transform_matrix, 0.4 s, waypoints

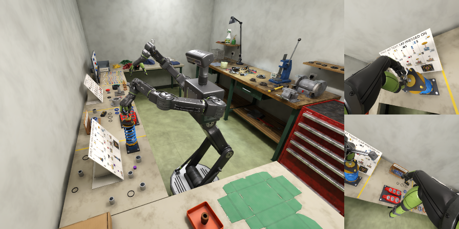R 400 -361 524, 0 0 -100, 98 -20 0, 96, tips 15 -13 123, 24 106 124, 6 106 125, -10 41 66, -22 39 60. L 550 -123 331, 0 0 -100, -93 -38 0, 15, tips 15 -31 124, 24 -60 126, 6 -62 125, -10 -43 56, -22 -42 51. Base. Camera 607 951 929, -30 -80 -51, -94 35 0
right matrix: 0.204 0.979 -0.002 0.400 0.979 -0.204 -0.002 -0.361 -0.002 -0.001 -1.000 0.524; gripper: 0.096; thumb: 0.015 -0.013 0.123; index: 0.024 0.106 0.124; middle: 0.006 0.106 0.125; ring: -0.010 0.041 0.066; little: -0.022 0.039 0.060
left matrix: 0.378 -0.926 0.000 0.550 -0.926 -0.378 0.005 -0.123 -0.004 -0.002 -1.000 0.331; gripper: 0.015; thumb: 0.015 -0.031 0.124; index: 0.024 -0.060 0.126; middle: 0.006 -0.062 0.125; ring: -0.010 -0.043 0.056; little: -0.022 -0.042 0.051
base: 0.000 0.000 0.000

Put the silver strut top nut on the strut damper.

right matrix: 0.205 0.979 -0.004 0.400 0.979 -0.205 -0.002 -0.360 -0.002 -0.003 -1.000 0.524; little: -0.021 0.039 0.060
left matrix: 0.378 -0.926 0.001 0.550 -0.926 -0.378 0.004 -0.123 -0.004 -0.002 -1.000 0.325; gripper: 0.000; thumb: 0.016 -0.043 0.121; index: 0.023 -0.055 0.123; middle: 0.006 -0.055 0.122; ring: -0.011 -0.042 0.056
